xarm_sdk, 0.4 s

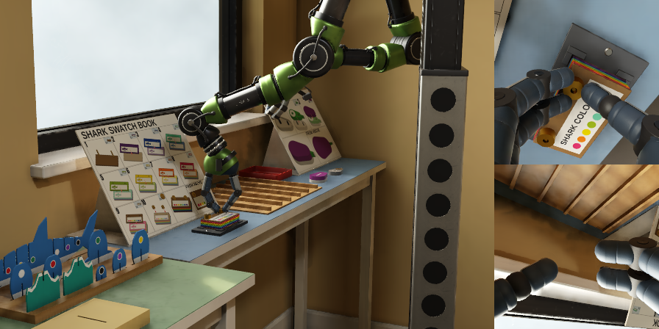R 382 -132 1002, 50 15 -85, -39 92 -7, 27, tips 0 -22 129, 12 21 130, -12 22 130. L 436 257 808, 1 -1 -100, -100 -9 -1, 6, tips 0 12 145, 12 -11 147, -12 -10 146. Base. Camera -15 2164 1270, 19 -97 -18, -98 -20 0
right.set_servo_cartesian([382.4, -131.8, 1001.9, -175.6, 31.4, -154.4])
right.set_gripper_position(182)
right.move_thumb(0.0, -22.5, 129.0)
right.move_index(11.5, 21.5, 130.3)
right.move_middle(-11.5, 21.9, 130.3)
left.set_servo_cartesian([436.1, 257.5, 807.6, -179.5, -0.5, -85.0])
left.set_gripper_position(40)
left.move_thumb(0.0, 12.5, 144.6)
left.move_index(11.5, -10.8, 147.0)
left.move_middle(-11.5, -10.5, 145.8)
base.move(0.0, 0.0, 0.0)

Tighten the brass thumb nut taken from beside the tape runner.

right.set_servo_cartesian([382.3, -131.7, 1001.9, -175.6, 31.4, -154.4])
right.set_gripper_position(184)
right.move_thumb(0.0, -23.4, 128.9)
right.move_index(11.5, 21.6, 130.3)
right.move_middle(-11.5, 22.0, 130.4)
left.set_servo_cartesian([435.6, 259.1, 807.3, -180.0, 0.1, -140.9])
left.set_gripper_position(0)
left.move_thumb(0.0, 4.4, 141.2)
left.move_index(11.5, -2.7, 143.7)
left.move_middle(-11.5, -3.9, 143.1)
